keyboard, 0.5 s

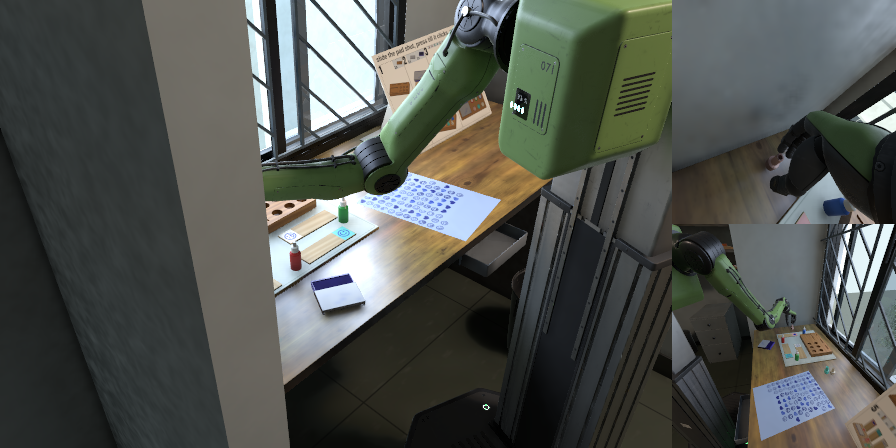R -300 738 928, 1 100 1, -98 0 19, 36, tips 15 22 125, 23 72 126, 6 72 125, -10 40 66. Base. Camera 1552, -1 57 82, 100 2 0

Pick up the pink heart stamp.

> a21 w3 e2
